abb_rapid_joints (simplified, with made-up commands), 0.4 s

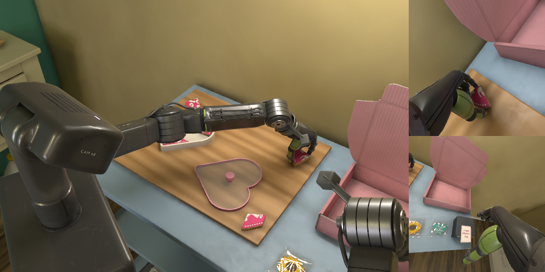R joints 107 63 -73 108 -99 91 -136, 480 -289 288, 1 1 -100, 100 0 1, 96, tips 15 -12 123, 21 106 124, 4 106 125, -13 107 122, -28 104 102. L joints 74 19 -64 50 46 -63 32, 712 173 37, 0 0 -100, -100 -2 0, 36, tips 15 -12 125, 15 -83 126, 6 -44 69, -10 -40 61, -21 -40 55. Torso joints 387. Base. Camera 46 -480 903, 34 67 -66, 88 -47 -1
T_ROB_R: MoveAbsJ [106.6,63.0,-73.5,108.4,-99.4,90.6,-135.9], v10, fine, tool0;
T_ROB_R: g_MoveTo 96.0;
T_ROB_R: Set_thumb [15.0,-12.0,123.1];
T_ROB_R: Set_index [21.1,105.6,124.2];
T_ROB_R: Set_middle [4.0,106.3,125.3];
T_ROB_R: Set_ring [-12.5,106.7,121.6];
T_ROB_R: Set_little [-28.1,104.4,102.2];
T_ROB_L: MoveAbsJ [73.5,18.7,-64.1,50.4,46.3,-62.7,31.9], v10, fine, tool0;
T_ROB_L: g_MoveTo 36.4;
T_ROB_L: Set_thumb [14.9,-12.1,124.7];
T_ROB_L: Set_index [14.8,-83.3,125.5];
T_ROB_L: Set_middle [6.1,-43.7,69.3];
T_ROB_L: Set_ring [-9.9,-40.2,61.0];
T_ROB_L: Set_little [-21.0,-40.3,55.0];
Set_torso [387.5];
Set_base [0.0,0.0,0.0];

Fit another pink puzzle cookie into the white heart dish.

T_ROB_R: MoveAbsJ [106.6,63.0,-73.5,108.5,-99.4,90.5,-135.8], v10, fine, tool0;
T_ROB_L: MoveAbsJ [73.2,26.9,-63.7,66.5,39.9,-80.7,56.9], v200, fine, tool0;
T_ROB_L: g_MoveTo 21.6;
T_ROB_L: Set_thumb [15.2,-19.2,124.4];
T_ROB_L: Set_index [15.7,-76.5,125.3];
T_ROB_L: Set_middle [6.1,-43.7,64.5];
T_ROB_L: Set_ring [-9.9,-41.1,58.0];
T_ROB_L: Set_little [-21.1,-41.6,51.8];
